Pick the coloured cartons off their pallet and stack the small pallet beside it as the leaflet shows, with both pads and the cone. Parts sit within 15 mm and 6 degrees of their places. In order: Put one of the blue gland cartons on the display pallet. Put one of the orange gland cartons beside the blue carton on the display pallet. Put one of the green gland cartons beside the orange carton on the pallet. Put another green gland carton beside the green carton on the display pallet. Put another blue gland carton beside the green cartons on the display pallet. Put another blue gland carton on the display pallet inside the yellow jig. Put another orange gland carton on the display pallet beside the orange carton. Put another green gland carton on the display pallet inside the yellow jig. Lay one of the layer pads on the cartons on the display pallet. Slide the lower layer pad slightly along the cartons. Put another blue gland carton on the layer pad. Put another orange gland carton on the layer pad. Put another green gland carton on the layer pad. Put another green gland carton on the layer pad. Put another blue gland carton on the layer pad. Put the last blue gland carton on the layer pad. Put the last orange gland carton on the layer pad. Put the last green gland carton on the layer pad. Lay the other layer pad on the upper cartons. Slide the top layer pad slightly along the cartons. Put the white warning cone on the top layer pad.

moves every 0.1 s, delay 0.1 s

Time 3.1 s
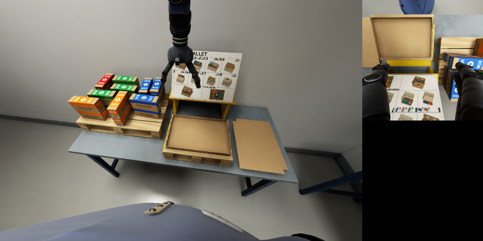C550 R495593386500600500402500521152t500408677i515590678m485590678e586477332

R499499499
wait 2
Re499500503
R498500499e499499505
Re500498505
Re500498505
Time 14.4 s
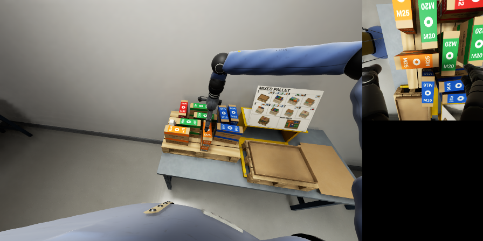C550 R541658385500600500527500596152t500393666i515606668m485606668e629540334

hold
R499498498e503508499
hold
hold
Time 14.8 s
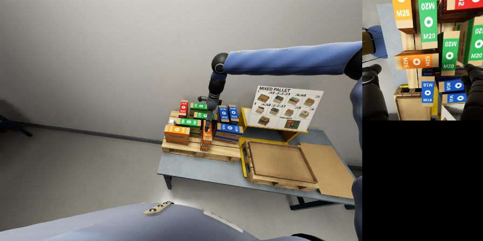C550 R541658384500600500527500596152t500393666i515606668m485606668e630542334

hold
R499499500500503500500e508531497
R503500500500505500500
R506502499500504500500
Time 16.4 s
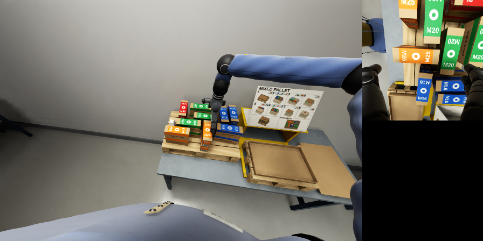C550 R548659384499600500508500600152t500393666i515606668m485606668e636543330

R514502499500482500500e509491493
R515506498500482500500
R515502500500482500500
R515503499500482500500
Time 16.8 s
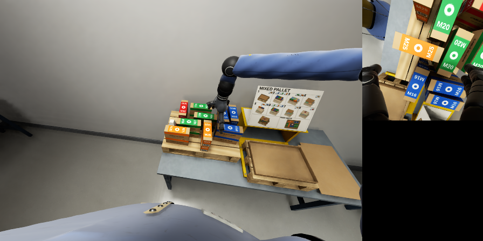C550 R555662384499600500481500598152t500393666i515606668m485606668e640542327

R514504499500482500500
R514503499501482499500
R514502498501483499500
R514503498500483500500e508497493
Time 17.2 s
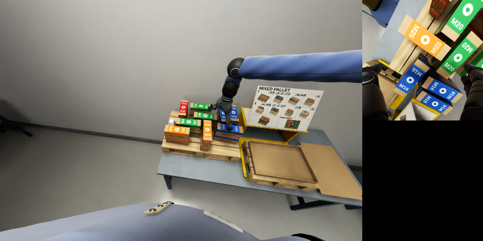C550 R560664384499600500458500591152t500393666i515606668m485606668e642542325

R514503499500482500500
R514503500500482500500
R515504498500482499500
R514503498500482499500
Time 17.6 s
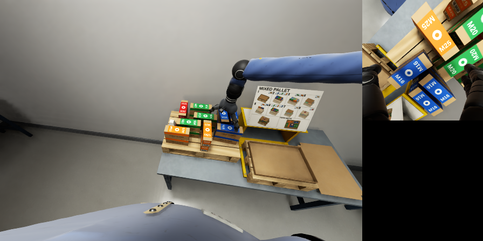C550 R567666384499600500436500577152t500393666i515606668m485606668e645541322

R513503499500482500500
R514503499500482500500
R515503498501483500500e508497492
R514503498501483500500
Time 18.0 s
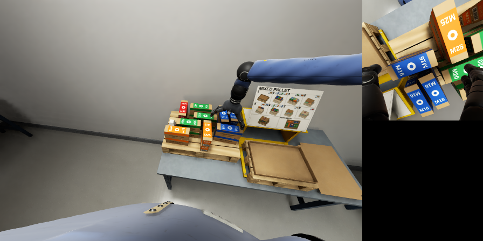C550 R573668384500600499418500557152t500393666i515606668m485606668e648540319

R514503499500482500500
R514503499500482499500
R513502499500484499500
R511502499500486500500
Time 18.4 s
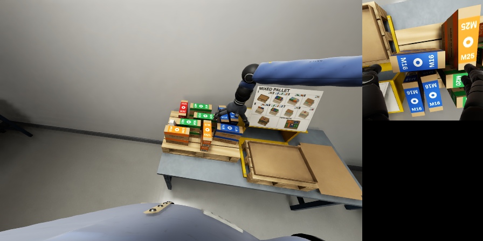C550 R580670384500600500405500530152t500393666i515606668m485606668e651539316

R506501499500491500500
hold
hold
hold
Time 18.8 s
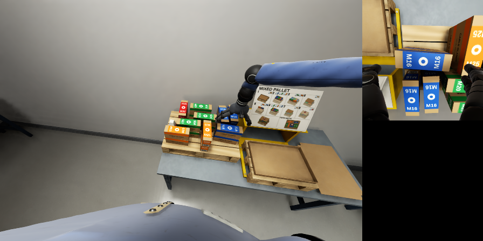C550 R583671383500600500402500520152t500393666i515606668m485606668e652539315

hold
hold
hold
hold
R497510497
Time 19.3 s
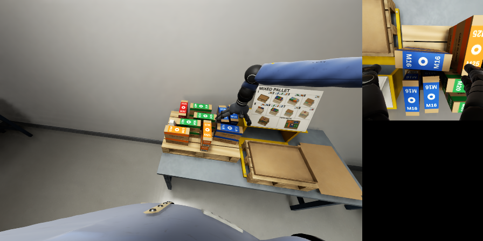C550 R583671383500600500402500520152t500393666i515606668m485606668e652539315

R496522494501501500500e498512503
R497528495e499516503
R499526498
R499524498
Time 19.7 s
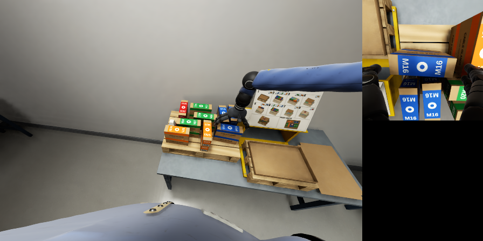C550 R582680382500600500402500521152t500393666i515606668m485606668e651543316

R499521498
R499511499
hold
hold
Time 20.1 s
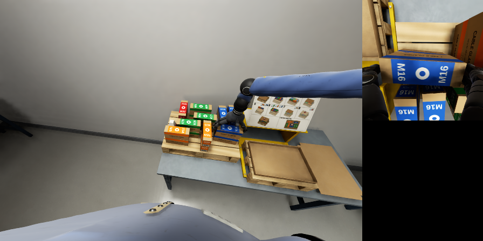C550 R582688382500600500402500521152t500393666i515606668m485606668e650549317

hold
Rt500502502i500496503m500496503
Ri500495504m500495504
Rt500503503
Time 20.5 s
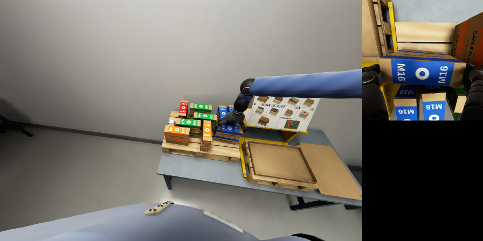C550 R582688382500600500402500521152t500394668i515604670m485604670e651549317

Rt500504503i500495503m500495503
Rt500505504i500494504m500494504
Rt500503502i500497502m500497502
Rt500510504i500492503m500492503
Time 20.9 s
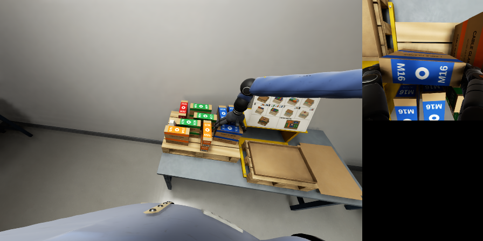C550 R582688382500600500402500521152t500397670i515600673m485600673e651549317

Rt500516507i500487505m500487505
R500497499t500518508i500486506m500486506
R503485498
R508474496500499500500m500488505e509485490
R520475492500493500500e515482483
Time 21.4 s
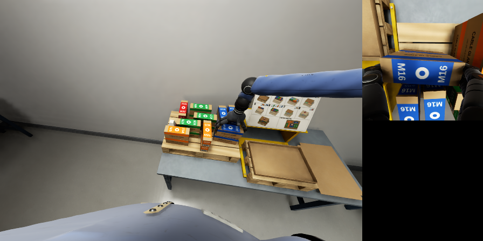C550 R584683381500600501402499520152t500400671i515598673m485598673e653545314

R532484487500485499500e520487477
R543495485500482499500e524493472
R548502484499481500500e523496471
R550505484499481500500e522499471
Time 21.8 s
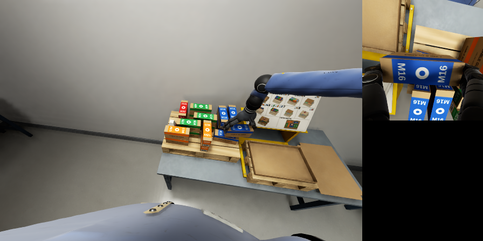C550 R601680376500600500400500496152t500400671i515598673m485598673e662540304

R549504484500482499500e526509465
R549503484500482499500e527514462
R550506481500482499500e522511466
R549504483500482499500e520511467
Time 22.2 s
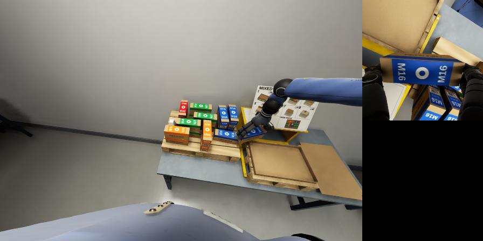C550 R622682369500600500405500469152t500400671i515598673m485598673e672543288

R549504484500481499500e520514465
R549506483500481499500e518511466
R550505483500482500500e514504470
R549503483500482500500e512500473
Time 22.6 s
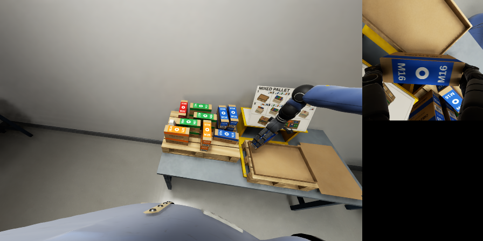C550 R643686362499600500417500444152t500400671i515598673m485598673e679547274

R549504483500482499500e511502474
R549503483501482499500e510511473
R549505482500482499500e510514473
R550504482500481499500e508507477
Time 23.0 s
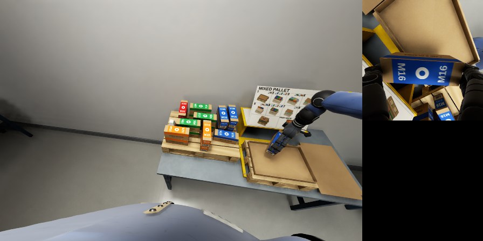C550 R665689355499600500435499424152t500400671i515598673m485598673e684550262

R550504484500481499500e507503481
R549504484500482499500e506503484
R548504484500482499500e506510484
R549504482500481499500
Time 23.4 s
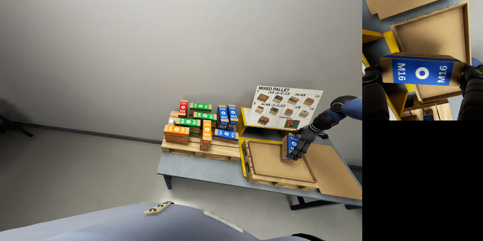C550 R686691349500600500459500409152t500400671i515598673m485598673e686551254

R549504482501482499500
R545503485501484499500
R537503487500486499500
R520500492500491499500
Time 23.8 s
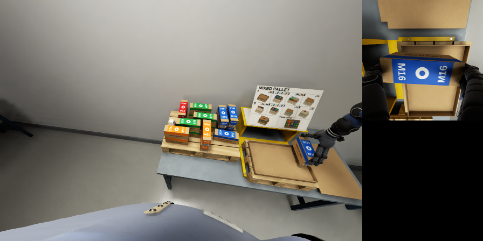C550 R704693343499600500481500402152t500400671i515598673m485598673e687552249

R506498496t500514506i500487505m500488505
R499497499
hold
R498498499
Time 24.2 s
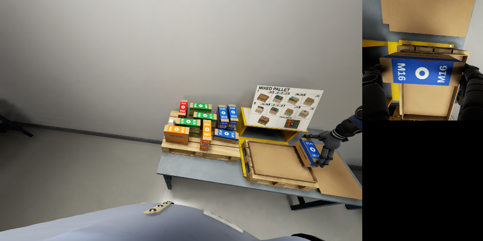C550 R707693342500600500486500401152t500400671i515597674m485597673e688552248

R497499495
R495502492500501500500
R495509492
R495516495
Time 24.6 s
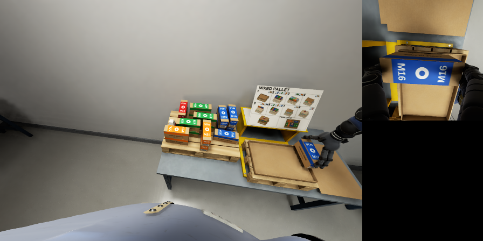C550 R706696339500600500485500401152t500400671i515597674m485597673e688553247

R496518497
R498517499e498515509
R500514501
R501511501
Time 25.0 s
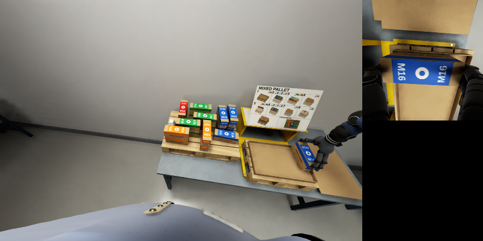C550 R706705339500600500485500401152t500400671i515597674m485597673e687558249

R499505501
hold
hold
R499499499t500510505i500491504m500491504
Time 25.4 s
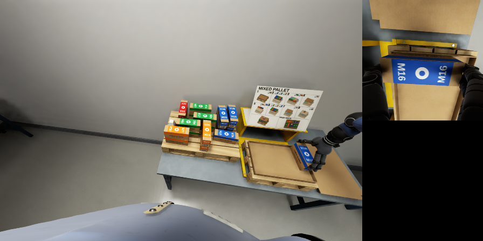C550 R706706340500600500485500401152t500399671i515598673m485598673e687559251

Rt500503502i500497502m500497502
R499498499t500499500i500501500m500501500
R499496499t500498499i500502499m500502499
R499489499t500498498i500502498m500502498
R498481499t500497497i500503497m500503497
R498475499
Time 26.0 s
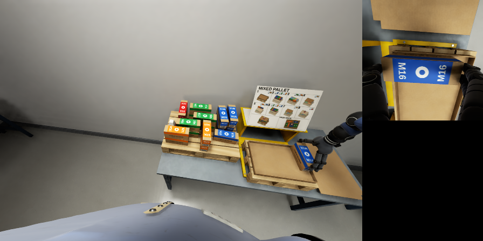C550 R706703340500600500485500401152t500396669i515601671m485601671e687558248

R498474499i500504497m500504497
R499482499t500498499i500504498m500504498
hold
R499498500i500502499m500502499
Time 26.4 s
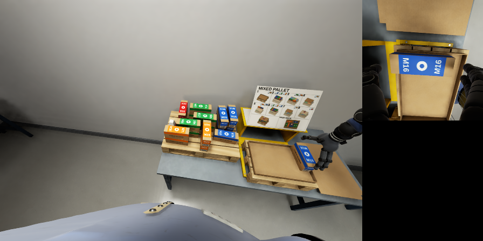C550 R706696340500600501485501401152t500393667i515605669m485605669e688556246

hold
hold
hold
hold
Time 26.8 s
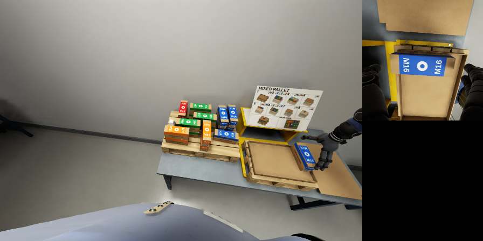C550 R706696340500600500485500401152t500392666i515606668m485606668e688556246

R499497499
hold
hold
hold
R492486501500501500500t500509506i500492506m500491506
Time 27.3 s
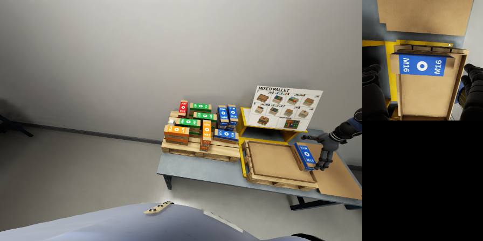C550 R706696340500600500485500401152t500392666i515606668m485606668e688556246

R483475503500504500500t500512508i500488508m500488508
R466476506500509500500t500512508i500488508m500488508
R451486509499513500500t500511506i500487506m500488506
R444491512499515500500t500510503i500488503m500488503e497498517
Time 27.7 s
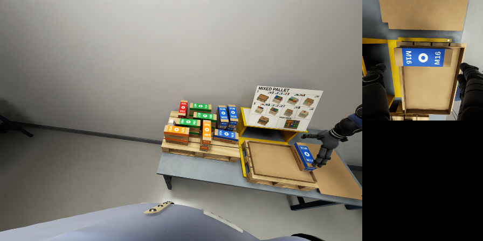C550 R697689342500600501476501403152t500404674i515595676m485595676e688554245

R443493512500515500500t500509502i500488502m500488502e497498517
R444492512500515500500t500505500i500487500m500488500e497500519
R443492511500514501500t500502500i500488500m500488500e496502520
R443493511500514501500t500506500i500489500m500489500e495502523
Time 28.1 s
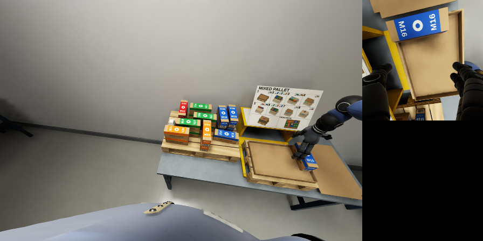C550 R676686347501600500457501410145t500414677i515581678m485581678e687553249

R443493512500515501500t500510500i500488500m500488500e494502527
R444492512500515501500t500510500i500488500m500488500
R443492512500515501500t500509499i500488500m500488500
R444492512500515501500t500509500i500488500m500488500
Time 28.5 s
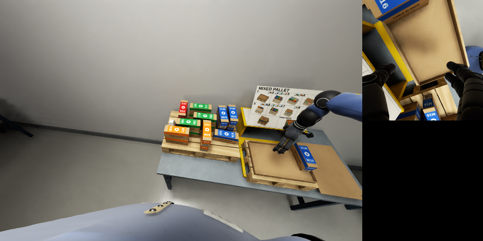C550 R653684352501600500439501421121t500423677i515566678m485567678e685553259

R444493512499514500500t500509500i500488500m500488500
R444493512499514500500t500509500i500488500m500488500
R443492512500515501500t500510500i500490500m500490500e485499536
R443492511500515501500t500510500i500495500m500495500e484499535
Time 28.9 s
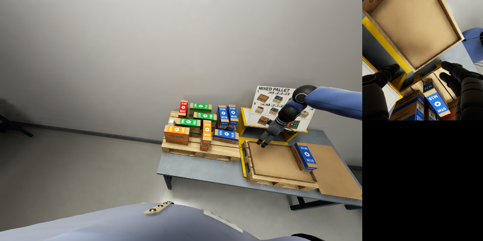C550 R627681358501600500421501438093t500435677i515550678m485551678e679554276

R444492511500515500500t500511500i500497500m500496500e482501536
R443492511500515500500t500511500e480502537
R444492512500515501500t500510500
R444493512500514501500t500501500i500497500m500497500e476502538
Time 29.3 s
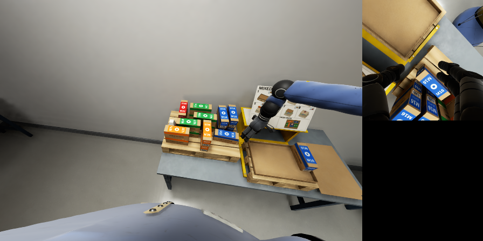C550 R604678363501600500409501458076t500448677i515547678m485546678e670554292

R443493512500514500500t500505499i500493499m500493499
R443492512500515500500t500502500i500498500m500498500e469488542
R443493511500515501500t500509499i500496500m500496500
R444491512500515501500t500501500i500503500m500504500
